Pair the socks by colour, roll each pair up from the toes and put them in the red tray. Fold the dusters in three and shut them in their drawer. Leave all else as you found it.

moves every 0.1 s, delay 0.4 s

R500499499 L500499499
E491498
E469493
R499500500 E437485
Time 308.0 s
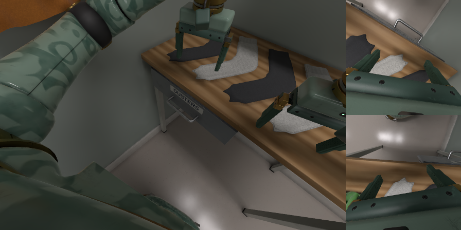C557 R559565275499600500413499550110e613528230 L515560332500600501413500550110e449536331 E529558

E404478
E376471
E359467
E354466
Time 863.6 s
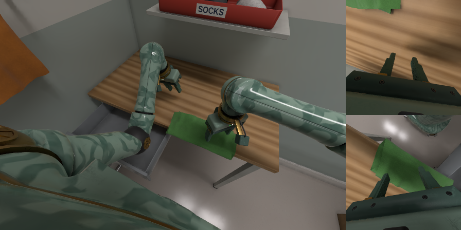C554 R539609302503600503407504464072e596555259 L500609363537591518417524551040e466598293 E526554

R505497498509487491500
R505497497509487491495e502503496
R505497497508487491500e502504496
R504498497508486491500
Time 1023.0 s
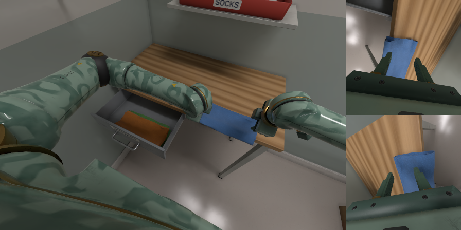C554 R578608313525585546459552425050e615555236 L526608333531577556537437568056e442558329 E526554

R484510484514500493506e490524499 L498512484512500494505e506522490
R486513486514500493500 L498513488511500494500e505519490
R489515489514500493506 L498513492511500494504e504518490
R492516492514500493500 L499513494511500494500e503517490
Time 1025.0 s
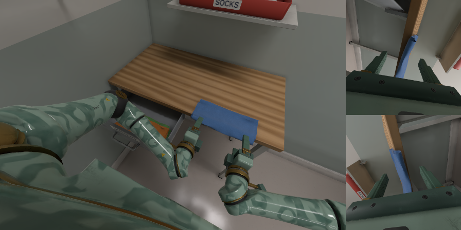C554 R567624301546525585488597478079e603581232 L525624324547524585512403521079e449580317 E526554

R506500512e501492508 L506500512e507491505
R506500511 L506499511
R505499509500500500491 L505498509500500500492
R503498505 L502498505
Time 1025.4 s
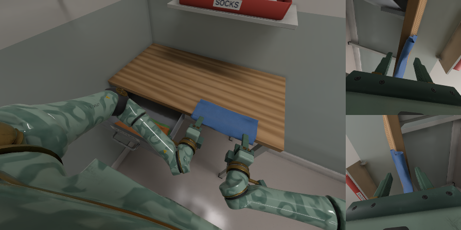C554 R570624305547524585489597479057e603579234 L528623328547524585511403521054e450578319 E526554

R501496502500500500492 L500498501500500500494
R500496499 L500497500
R500495498500500500492 L500496499500500500492
R499496499 L499496499
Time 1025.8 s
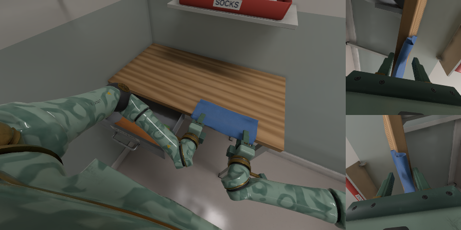C554 R572624309547524585489597479048e603577236 L530623332547524585511403521046e452575320 E526554

R499497499500500500490 L499497499500500500490
L499499499
R499500498500500500492 L499501498500500500492
R499502498 L499502498
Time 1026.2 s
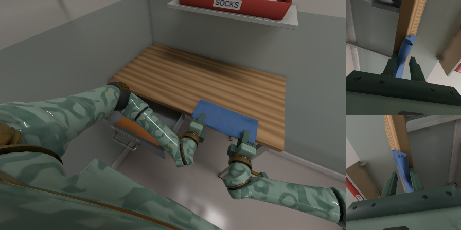C554 R572622309547524585489597479032e604576236 L530622332547524585511403521032e451575321 E526554

R499503499 L499502499
L500502499
hold
hold
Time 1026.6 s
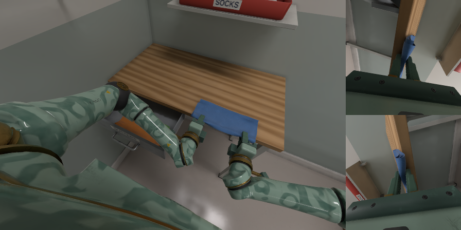C554 R572622309547524585489597478014e604576236 L530622332547524585511403521014e451575320 E526554

hold
R499500499501499500496 L499500500500500500496
R499501498 L499500499
R500501498500499500497 L499500499500500500497
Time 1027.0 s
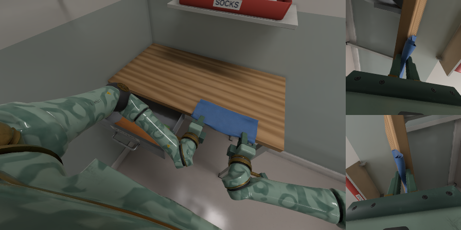C554 R572623309547524585489597478014e604577236 L530623332547524585512403521014e451576320 E526554

R500500499500500500497
L500500500500500500497
R499500500500500500497
hold
hold
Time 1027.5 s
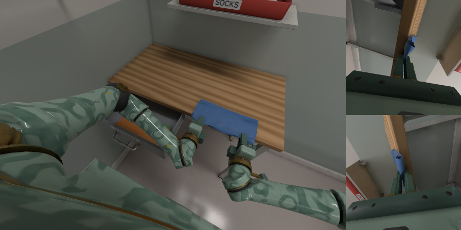C554 R572623308546524585489597479005e604577235 L529623331547524585512403521005e451576320 E526554

R500495499498500501500 L499495499498500501500
R500490498496501502500 L499491497496500502505
R499485498493501504505e508487502 L499485497493500503500
R499481498491500505500 L499482498491500505500
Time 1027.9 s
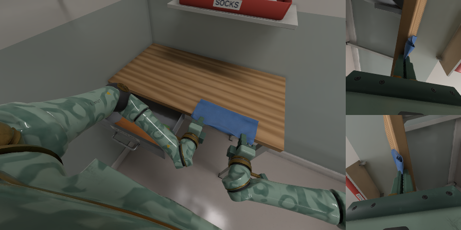C554 R572623308546524585489597479003e604577236 L530623331547524585512403521003e451576320 E526554

R500479500489500505500 L500479501489499506500e497479511
R501479502488500506500 L501478501488500507500
R502479503487500507500 L501479502487500507500
R502479502486500507500 L501480502487500507500
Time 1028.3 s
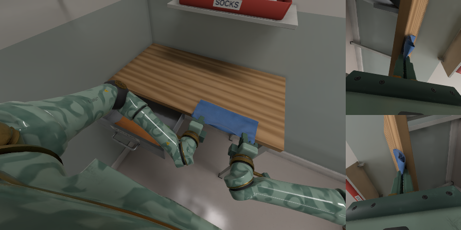C554 R571618308546532583484595472004e607572236 L529619331546532583515405528004e449572323 E526554

R501480501486500506500 L501480501487500507500
R500480500486500506500e507475506 L500479500487500507500
R500480499486501507500e506474506 L499479500486500507500
R500480499486501507500e505474505 L499480499486500507500
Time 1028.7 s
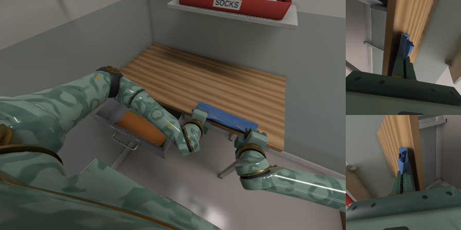C554 R572610308541550576475586456004e612563236 L529610331541551576524414545004e448562327 E526554

R500480498486500507500 L499480498486500508500
R500482497487500507500 L498482497487499508500
R499483496487500507500 L498483497487499507500
R498484496486500506500 L498484497487500507500
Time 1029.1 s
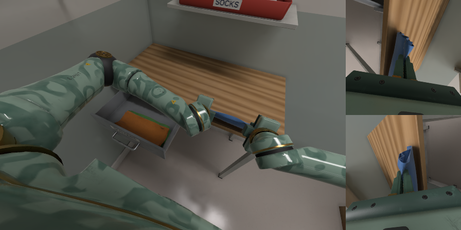C554 R572601308535568564467573440004e614553238 L529601331535568564532427560004e447552330 E526554

R498486496487500506500 L497485496488500506500
R498489496489500505500 L497488495489500506500
R499492496492501504500 L498492496492500505500
R499494496494501503500 L499494498494500503500
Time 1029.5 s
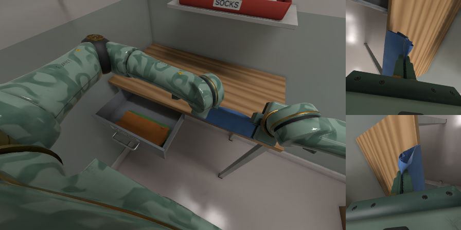C554 R571594307526583550460556428003e615544240 L529594330527582550539443573004e448544331 E526554

L499497499
hold
hold
hold
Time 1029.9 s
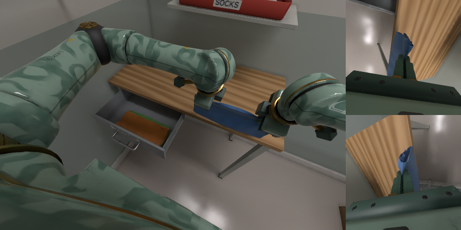C554 R570590306520590538456543421003e615539241 L528590329520590537543457579004e449539332 E526554

hold
hold
hold
hold
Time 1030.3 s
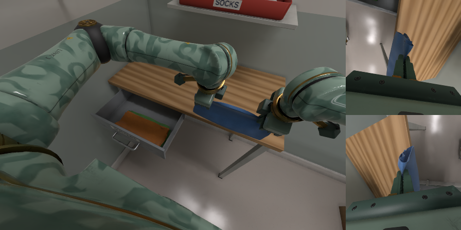C554 R570589306519591536456541420003e615539241 L528589328520591536543459580004e449539332 E526554

hold
hold
hold
hold
